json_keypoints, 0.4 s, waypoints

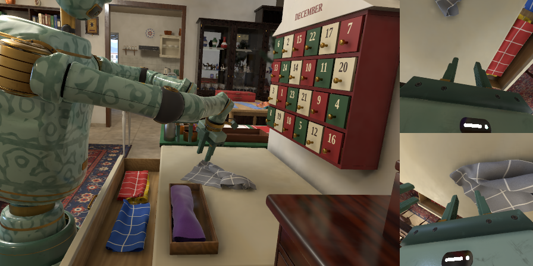R 564 129 813, -17 33 -93, 51 -78 -37, 38. L 498 277 832, 0 -1 -100, -100 -9 0, 38. Base. Camera 415 -885 1118, 12 97 -21, 99 -11 6
{"right": {"points": [585.0, 88.9, 924.8, 549.4, 151.3, 824.3, 579.2, 106.0, 802.6]}, "left": {"points": [497.8, 278.0, 951.5, 469.4, 274.2, 831.5, 527.0, 279.1, 831.6]}, "base": [0.0, 0.0, 0.000]}

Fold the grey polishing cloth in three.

{"right": {"points": [527.9, 61.2, 933.5, 494.9, 84.1, 816.8, 542.7, 51.1, 811.3]}, "left": {"points": [528.0, 262.4, 944.3, 498.2, 258.0, 824.6, 555.2, 248.8, 824.7]}}
